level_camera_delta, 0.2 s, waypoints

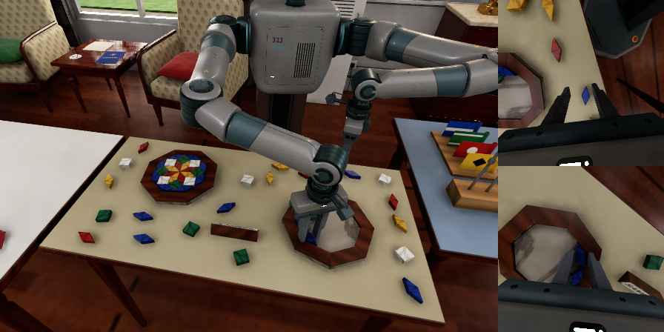R 169 657 431, 0 100 0, -97 0 -26, 32. L 319 614 704, 0 100 0, 37 0 93, 51. Base. Camera 695, 0 68 73, 100 -1 0

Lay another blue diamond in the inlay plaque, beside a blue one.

R500499500500501500498 L501500500500499500500 B499500500
